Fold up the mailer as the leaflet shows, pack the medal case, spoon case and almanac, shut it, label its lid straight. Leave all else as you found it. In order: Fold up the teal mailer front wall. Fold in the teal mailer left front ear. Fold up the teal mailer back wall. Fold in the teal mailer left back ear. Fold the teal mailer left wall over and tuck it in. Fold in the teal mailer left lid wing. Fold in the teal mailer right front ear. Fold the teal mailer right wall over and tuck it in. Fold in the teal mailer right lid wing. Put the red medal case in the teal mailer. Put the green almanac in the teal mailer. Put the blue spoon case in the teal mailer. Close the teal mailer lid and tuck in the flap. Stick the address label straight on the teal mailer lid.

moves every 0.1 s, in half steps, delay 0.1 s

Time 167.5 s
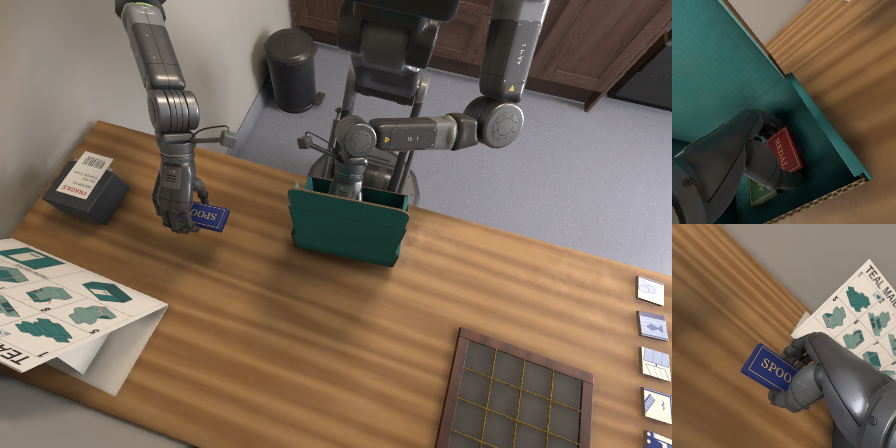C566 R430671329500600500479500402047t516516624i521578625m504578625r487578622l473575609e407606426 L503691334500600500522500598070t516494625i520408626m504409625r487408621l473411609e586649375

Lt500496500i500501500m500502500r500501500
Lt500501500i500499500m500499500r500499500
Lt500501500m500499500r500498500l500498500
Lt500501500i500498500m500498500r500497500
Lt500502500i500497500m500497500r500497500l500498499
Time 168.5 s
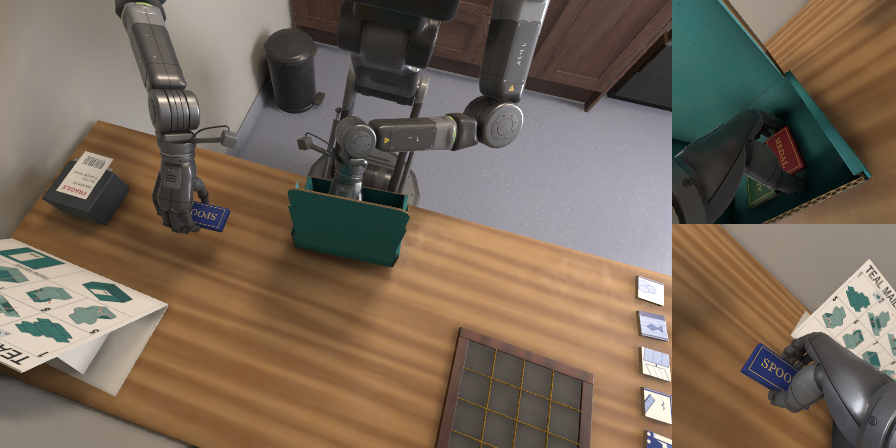C566 R430671329500600500479500402047t516516624i521578626m504578625r487578622l473575609e407606426 L503692334500600500522500598085t516503625i521402626m504402625r487401621l473402606e586649376

hold
Lt500501500
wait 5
L505498502
L507498502
hold
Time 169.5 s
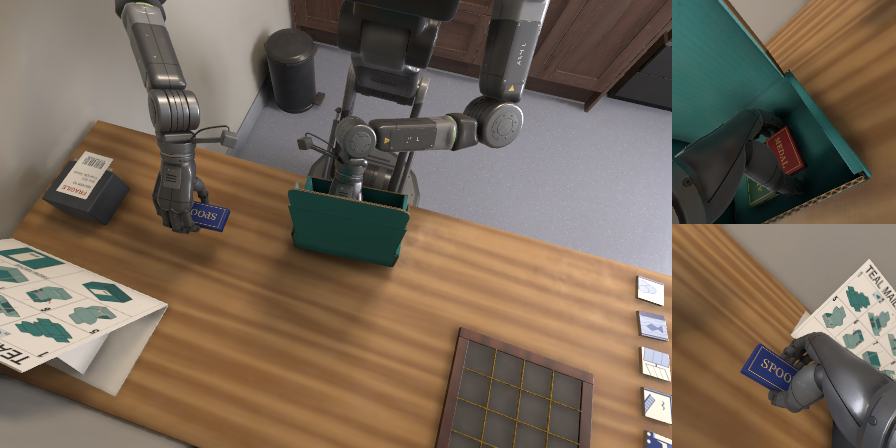C566 R430671329500600500479500402047t515516624i521578626m504578625r487578621l473575609e407606426 L503692334500600500522500598087t515504624i521402625m504402625r487401621l472401605e586649376

hold
hold
L501478502
R505496502 L501456504t500499500i500501500m500501500r500501500l500501500
R522494507 L503436508498498501500
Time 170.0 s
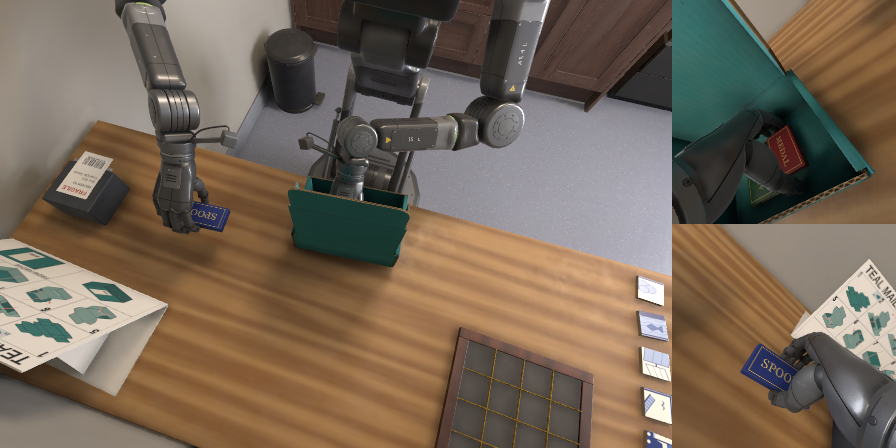C566 R430671329500600500479500402047t515516624i521578626m504578625r487578621l473575609e407606426 L503690334500600500522500598087t515504624i521402625m504402625r487401621l472401605e586649375

R542492515 L504424511t500497500i500503500m500503500r500503500l500502501e496486482
R568488528499500503500 L507418519t500495501i500504501r500503500e494484479
R583484540499498503500 L508418523t500497500i500503500m500502500l499501501e493484481
R589484552499498503500 L510418522499502503500t500497500i500502500r500504500e496486482
R587482558497498503500 L511418513494504507500t500493500i500504500m500502500r500506500l500503501
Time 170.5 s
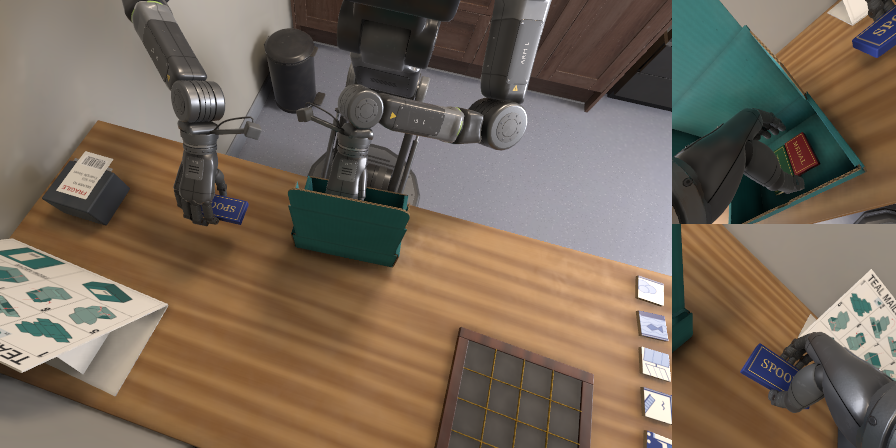C566 R442669334499600499479499402047t515516624i521578626m504578625r487578621l473575609e408607426 L504672338500600499521501598079t515500625i521407626m504405625r487405621l473405607e585646371

R588484561e504508499 L515418505489506510500t500497500m500505500
R590482559498498501500e509508488 L516416503486508514500t500497500m500502500r500505500l500504501
R594484553e515514477 L517416505487510516500t500492500i500505500m500503500
R597488550501498502500e526524465 L517418506485510516500t500496500m500505500r500504500l500504501
R600488540e536526453 L515416507485510516500t500497500i500504500
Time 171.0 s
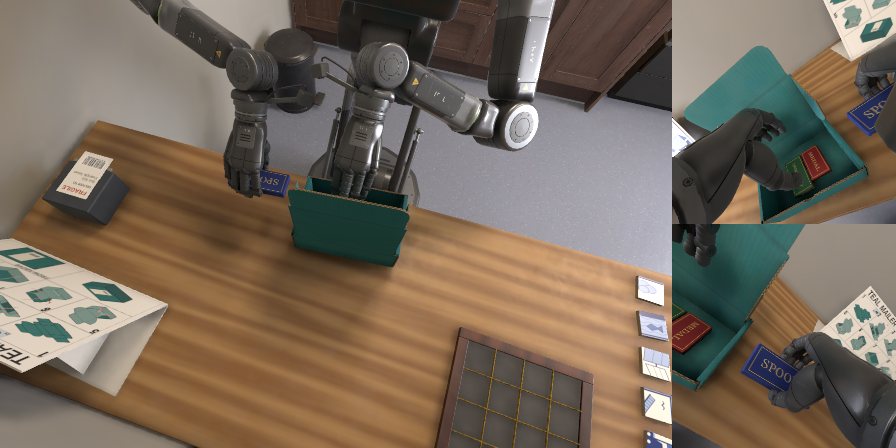C566 R465665349498600497480497402047t515516624i521578626m504578625r487578621l473575609e409610425 L507650339490599490526512596068t515493625i521412626m504409625r487412621l473411609e589642367

R604488528e546528440 L514416503485510516500t500498500i500504500m500505500r500504500l500504500
R604484511e560528431 L512418498487508516500m500505500
R604486498501500497500e571526427 L511420490488506515500t500497500i500504500m500505500r500505500l500504500
R601484478e579518424 L510420479488502513500t500496500i500504500m500505500l500503500
R594484461503500497500e582510427 L511426471487500511500t500498500i500501500m500501500r500505500l500505500
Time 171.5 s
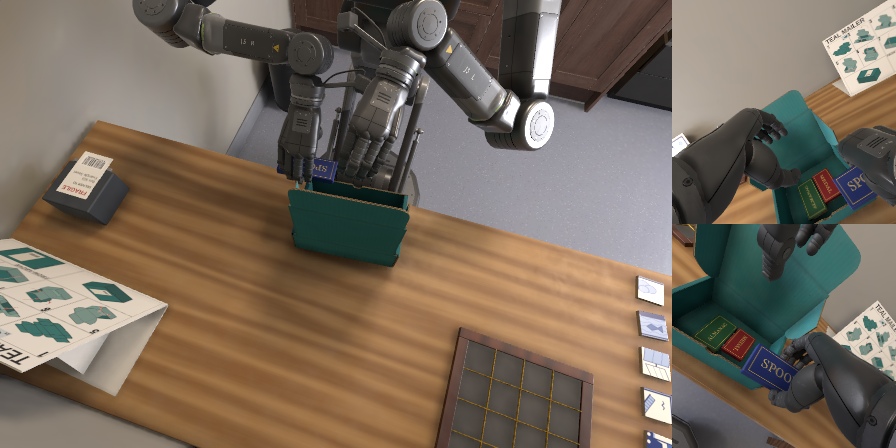C566 R491662354497600497481497402047t515516624i521578626m504578625r487578621l473575609e423617409 L509629339474594479531528591056t515489625i521418626m504417625r487418621l473416609e592637363

R586490445e582504434 L512438457487496511500t500492499i500504500m500502500
R576500434503502497500e577502444 L514452444488492509500t500497500i500505500m500504500r500504500l500504500
R552528432t501518497r501497500e562508465 L515472435491490505500t500496500m500505500r500503500
R530552436e545516484 L515486435491488503500t500497500i500504500m500505500r500503500l500503500
R508576452e530526500 L513492448492490501500t500499500i500501500m500499500
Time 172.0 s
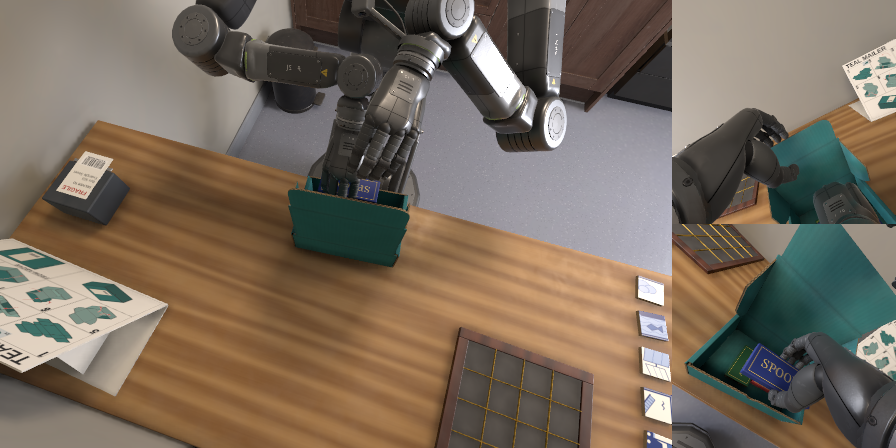C566 R512663340500600500480500402047t515516624i521578626m504578625r487578621l473575609e443619394 L512615325468589469524540589043t515482624i520424626m504423625r487424621l473423609e594632358

R497584469e519532510 L508494469494494500500t500494499i500504499m500501500
R493576486e511530513 L503492486496496501500t500499500i500501500
R494562496e507524512 L502492495t500495500i500504500m500503500
R496542501 Lt500502500i501499500
R499526503 L501496502498500501500
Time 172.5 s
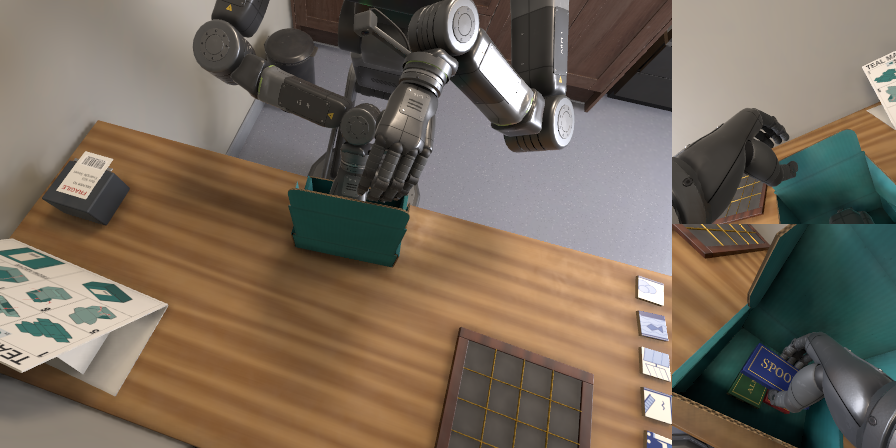C566 R513682332500600500480500402047t516516624i521578626m504578625r488578622l473575609e448625395 L514613316469588463519544588036t515478624i520428625m504425625r487426621l473424609e596630358

R499516503 L499498503i500498500
R499510503
R499504503
R499500503t500513498i499493499m500496499r500498500
Rt500505500i500498500m500499500r500499500
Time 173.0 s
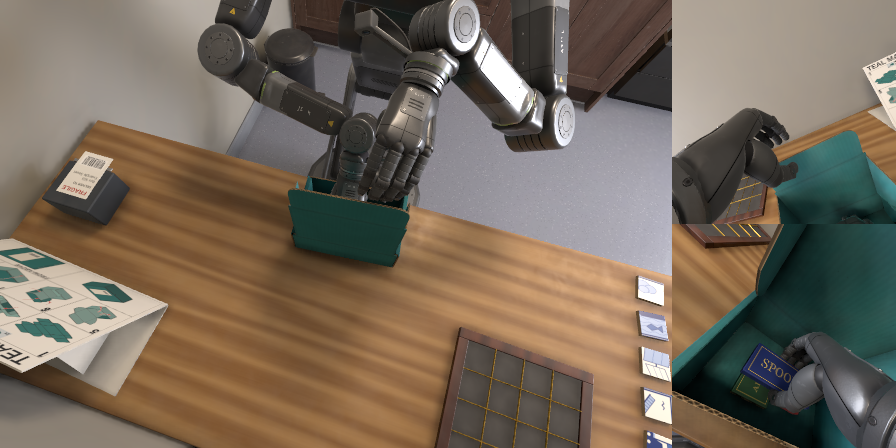C566 R513687332500600500480500402047t516516624i521578626m504578625r488578622l473575609e449628396 L514613316469587462519544588038t515480624i521427625m504426625r487426621l473424609e597630358

Rt500499500i500501500m500501500r500501500l500501500 L499498503
Rt500499500i500501500m500501500l500502500
Rt500499500i500502500m500502500r500502500l500503500
Rt500498500i500502500m500503500r500503500l500503500
Rt500495500i500505500m500505500r500505500l500506500
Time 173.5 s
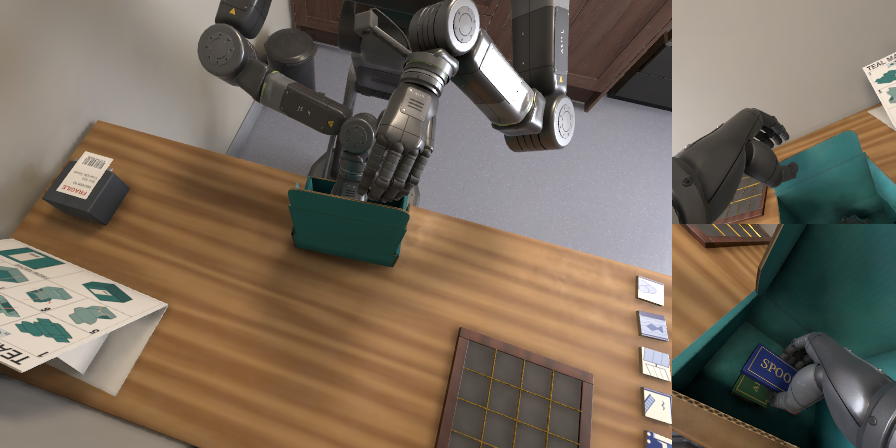C566 R512687332500600500480500402052t516513625i521580626m504580625r488580622l473577609e449628396 L514613316469587462519544588038t515480624i521427625m504427625r487426621l473424609e597630358

Rt499496500i500504500m500503500l500508500
hold
Rr500501500l500504500
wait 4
R497498503 L497498503
hold
